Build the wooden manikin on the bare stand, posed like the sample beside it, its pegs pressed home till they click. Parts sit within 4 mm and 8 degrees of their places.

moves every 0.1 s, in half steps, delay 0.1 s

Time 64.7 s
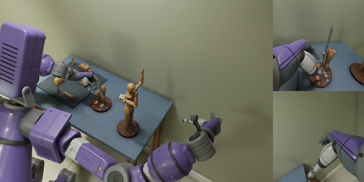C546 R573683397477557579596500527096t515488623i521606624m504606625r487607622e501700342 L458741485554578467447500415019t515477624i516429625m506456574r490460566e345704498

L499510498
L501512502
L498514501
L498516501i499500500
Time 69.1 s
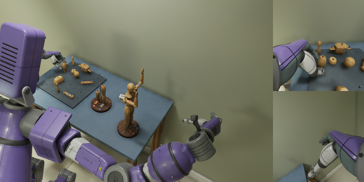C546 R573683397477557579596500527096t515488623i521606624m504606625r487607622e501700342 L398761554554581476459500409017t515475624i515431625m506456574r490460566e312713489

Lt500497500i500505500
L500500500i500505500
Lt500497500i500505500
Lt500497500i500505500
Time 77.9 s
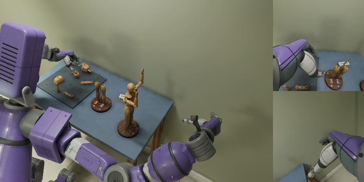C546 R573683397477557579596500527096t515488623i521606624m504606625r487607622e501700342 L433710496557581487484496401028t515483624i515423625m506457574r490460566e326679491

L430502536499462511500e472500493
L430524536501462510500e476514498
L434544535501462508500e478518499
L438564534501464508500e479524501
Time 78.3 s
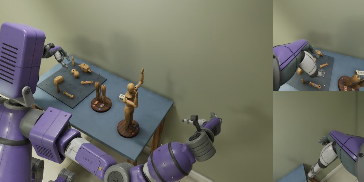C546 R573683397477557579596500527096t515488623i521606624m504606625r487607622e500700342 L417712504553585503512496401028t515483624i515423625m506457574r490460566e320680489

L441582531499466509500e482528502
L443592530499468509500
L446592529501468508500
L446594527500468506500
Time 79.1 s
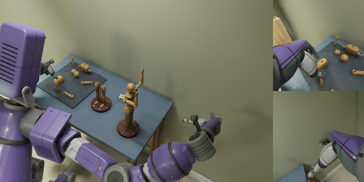C546 R573683397477557579596500527096t515488623i521606624m504606625r487607622e501700342 L394747517539589523554498416028t515483624i515423625m506457574r490460566e315695490

L469554515499482504500
L484528508499490503500
L494510502
hold
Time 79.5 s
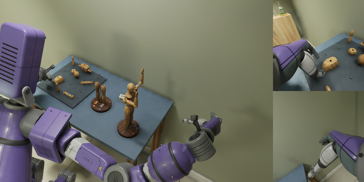C546 R573683397477557579596500527096t515488623i521606624m504606625r487607622e501700342 L387759520532591527565500424028t515483624i515423625m506457574r490460566e315701491

hold
L510506509
L521512518
L529518522
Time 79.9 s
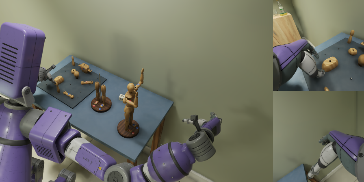C546 R573683397477557579596500527096t515488623i521606624m504606625r487607622e501700342 L389760522532591527565500424028t515483624i515423625m506457574r490460566e317702492

L529518522t501498500i500503500
L526518521502502499500t501495500i500505500
L521514518t500495500i500505500
L512510511i500505500
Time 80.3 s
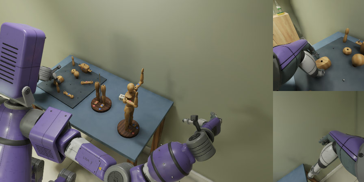C546 R573683397477557579596500527096t515488623i521606624m504606625r487607622e501700342 L394764526532591528565500424024t515480624i515426625m506457574r490460566e322703494

L506504504t500497500i500505500
Lt500497500i500505500
Lt500497500i500505500
Li500503499
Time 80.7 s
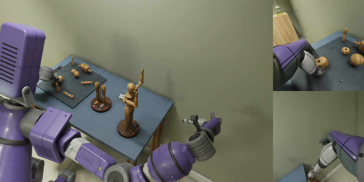C546 R573683397477557579596500527096t515488623i521606624m504606625r487607622e501700342 L395764527533590528565500424019t515477624i515431626m506457574r490460566e323704494

Lt501493499i501508498m500500498r500500498
Lt501487497i501513496m500500497r500500497
Lt501486497m500500497
L500496500t501485497i502514497m500500497r500500497
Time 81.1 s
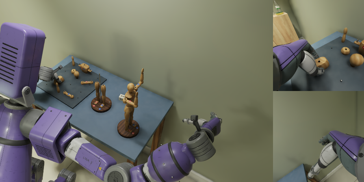C546 R573683397477557579596500527096t515488623i521606624m504606625r487607622e501700342 L395764527533590528565500424017t515476624i515433625m507457571r490460563e323704494

L502476499m500500497r500500497e500480500
L507450496501504502500m500500497e502468499
L521428487501512502500m500500497r500500497e504460499
L535416480498522501500e501456497
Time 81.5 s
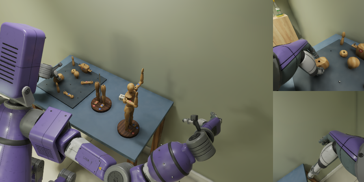C546 R573683397477557579596500527096t515488623i521606624m504606625r487607622e501700342 L397755526533591527562501422016t515476624i516432626m507456568r490460560e323699494

L546408474500526500500m500500497r500499497e508450497
L547406471500528500500e511452496
L547408471500528500500e508454493
L546408474500528500500m500499498r500499499e513456494
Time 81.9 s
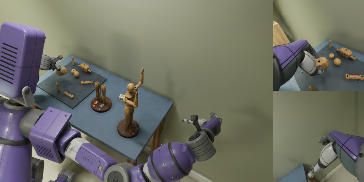C546 R573683397477557579596500527096t515488623i521606624m504606625r487607622e501700342 L405738521537591521547501412016t515476624i516432626m507456565r490459557e325691493

L546406474500526500500e515454493
L546408474499526498500e516458492
L548406473499528498500m500499499r499499499e520458491
L548410473500528500500e524458490
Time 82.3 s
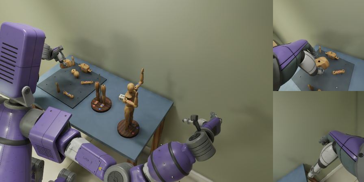C546 R573683397477557579596500527096t515488623i521606624m504606625r487607622e500700342 L417716514541591512527500404017t515476624i516432626m507455563r490458556e329679492

L553412469500530500500e528460490
L559420467500534500500e533478497
L562436464500536500500e540498506
L562458466500536500500e542500505
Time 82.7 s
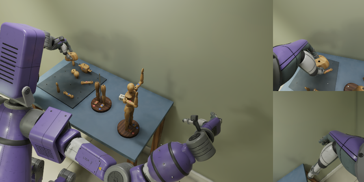C546 R573683397477557579596500527096t515488623i521606624m504606625r487607622e501700342 L429699507542591502503501400017t515476624i516432626m507455563r489457556e337674491

L564476466499538498500
L566488463499538498500
L566500463499538498500
L568508462500538500500
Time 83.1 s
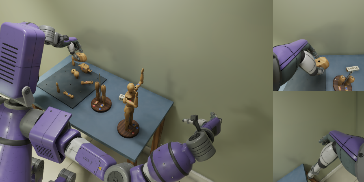C546 R573683397477557579596500527096t515488623i521606624m504606625r487607622e501700342 L441696500541591491479500402017t515476624i516432626m507455562r489457556e343674492

L568518462500538500500
L566520463499536498500e545514502
L564522464499536498500
L562522466499536498500
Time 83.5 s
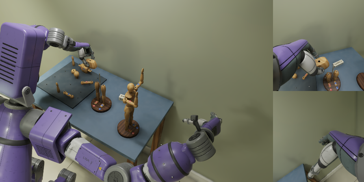C546 R573683397478557579596500527096t515488623i521606624m504606625r487607622e501700342 L455700492537591480453500412017t515476624i516432626m507455562r489457556e353678493

L552520472500530500500
L537514479500520500500t502486497e526502495
L518506490501510497500e507490496
L505500496e497494499
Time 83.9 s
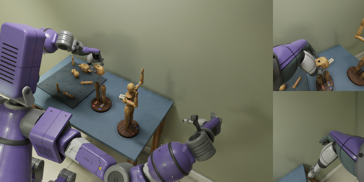C546 R573683397477557579596500527096t515488623i521606624m504606625r487607622e501700342 L465703486533591474437500422017t515476624i516432626m507455562r489457556e361681493

Le496502501
hold
hold
L500500500498494501500
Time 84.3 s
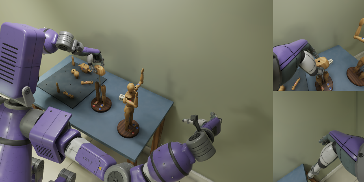C546 R573683397477557579596500527096t515488623i521606624m504606625r487607622e501700342 L465703486533591474437501423017t515476624i516432626m507455562r489457556e361680492

L498502501497490503500
L500508500497492503500
L501512502
L500514500
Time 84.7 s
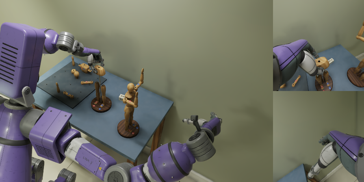C546 R573683397477557579596500527096t515488623i521606624m504606625r487607622e501700342 L465705486533591474441498420017t515476624i516432626m507455562r489457556e362680492

L500512500
L500508500
hold
hold
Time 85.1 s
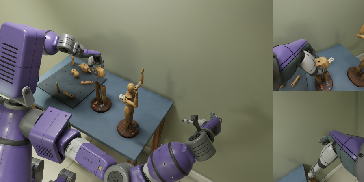C546 R573683397477557579596500527096t515488623i521606624m504606625r487607622e501700342 L465707486533591474441498420017t515476624i516432626m507455562r489457556e362681493

hold
L500504500
L500508500502500499500
L498510501
L498512501
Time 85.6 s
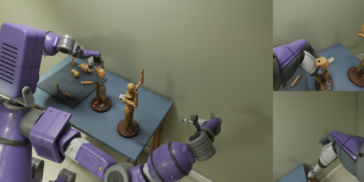C546 R573683397477557579596500527096t515488623i521606624m504606625r487607622e501700342 L465708486533591474441499420017t515476624i516432626m507455562r489457556e361682493

L500520500t503486496i501514496
L502530499
L500536500
L500538500
